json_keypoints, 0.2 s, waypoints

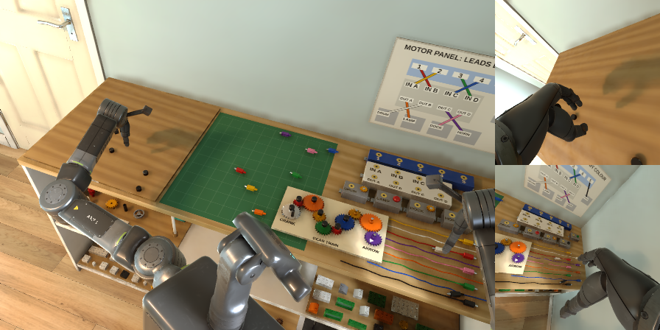R 564 -215 324, 0 0 -100, 100 0 0, 96, tips 15 -12 123, 21 106 124, 4 106 125, -13 107 122, -28 104 102. L 307 787 97, 0 -1 -100, -46 -89 1, 36, tips 15 -21 125, 23 -72 126, 6 -72 126, -10 -41 66, -21 -39 60. Base. Camera -156 -222 1058, 51 47 -72, 71 -71 4
{"right": {"points": [564.6, -214.9, 443.9, 506.3, -214.8, 324.1, 622.3, -215.0, 323.7], "thumb": [15.0, -12.0, 123.1], "index": [21.1, 105.6, 124.2], "middle": [3.9, 106.3, 125.3], "ring": [-12.5, 106.7, 121.6], "little": [-28.1, 104.4, 102.2]}, "left": {"points": [306.4, 788.0, 217.4, 294.0, 762.2, 97.6, 319.6, 811.8, 97.2], "thumb": [14.5, -21.3, 124.5], "index": [23.2, -72.1, 125.6], "middle": [6.4, -72.2, 125.7], "ring": [-9.7, -40.5, 65.6], "little": [-21.3, -39.3, 59.5]}, "base": [0.0, 0.0, 0.000]}

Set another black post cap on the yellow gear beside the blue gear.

{"right": {"points": [564.6, -215.1, 444.3, 506.3, -214.7, 324.5, 622.3, -214.8, 324.1]}, "left": {"points": [281.3, 833.3, 203.3, 269.8, 807.9, 83.2, 293.6, 858.6, 83.3], "thumb": [14.6, -21.3, 124.5], "middle": [6.3, -72.3, 125.7], "ring": [-9.7, -40.5, 65.7], "little": [-21.1, -39.6, 59.2]}}
